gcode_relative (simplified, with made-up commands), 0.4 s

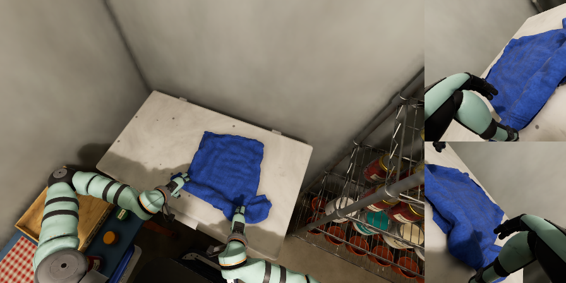R 390 -85 112, 24 5 -97, 95 17 24, 76, tips 13 -5 105, 18 84 106, 3 83 106. L 415 155 122, 19 -3 -98, -97 15 -19, 61, tips 13 -3 105, 17 -76 106, 3 -77 105. Base. Camera 262 -120 966, 40 27 -88, 42 -90 -8

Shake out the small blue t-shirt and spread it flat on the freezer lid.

T1 G91 G1 X16.9 Y38.0 Z7.6 A1.4 B-6.5 C8.5 S80.6
T1 M100 (thumb) -0.1 -1.4 -0.9
T1 M100 (index) 0.0 1.5 -1.0
T1 M100 (middle) -0.1 2.4 0.5
T2 G91 G1 X58.7 Y-17.4 Z7.6 A0.9 B2.9 C-10.4 S61.4
